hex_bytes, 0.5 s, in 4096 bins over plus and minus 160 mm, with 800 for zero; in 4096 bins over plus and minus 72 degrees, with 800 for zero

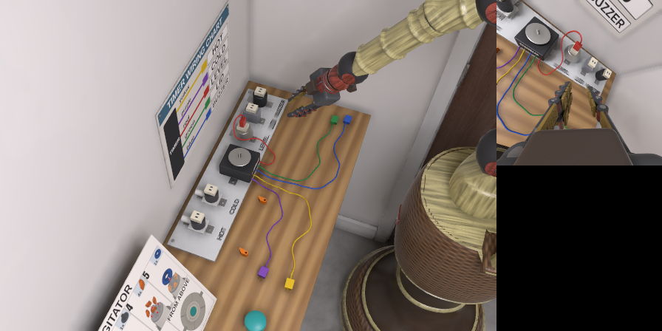R 140 1220 1063, -45 85 28, -16 -39 91, 33. Camera 1385, 0 82 57, 100 0 0

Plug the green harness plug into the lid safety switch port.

7408247DE8357B6773C07
